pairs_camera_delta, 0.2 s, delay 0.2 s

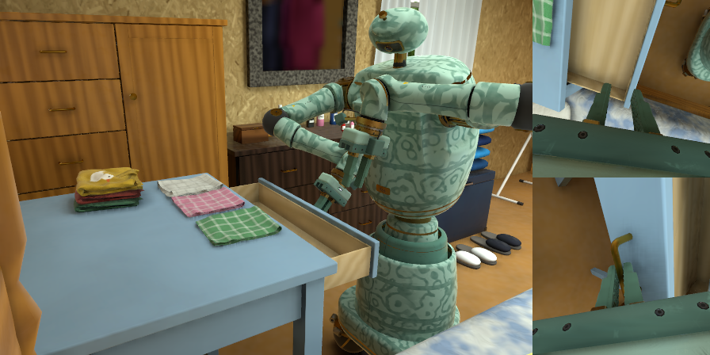R 146 115 1177, -57 82 -11, -65 -53 -55, 9. L 205 10 937, -24 94 24, 84 7 54, 29. Base. Camera 1204, -1 -95 -30

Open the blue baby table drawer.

R: position x=+0 y=-1 z=+1 rotation rx=+0.0 ry=+0.1 rz=+0.0 grip=-9 | L: position x=+0 y=+0 z=+0 | base forward=-25 left=+0 turn_left=+0.0
